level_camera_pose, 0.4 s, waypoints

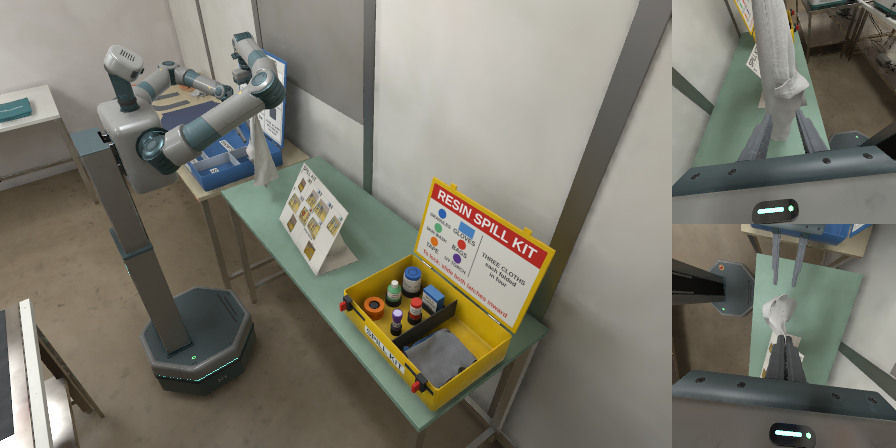R -356 727 1696, 4 100 3, 82 -5 56, 2. L -433 920 1796, 48 60 -64, -81 1 -59, 44. Base. Camera 2094, -2 63 78, 100 4 0
R411682674504600503582495556002 L392730699548560436419501441044 B500500500

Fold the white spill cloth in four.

R411682674504600503582496556000 L386729710552548430419501441045
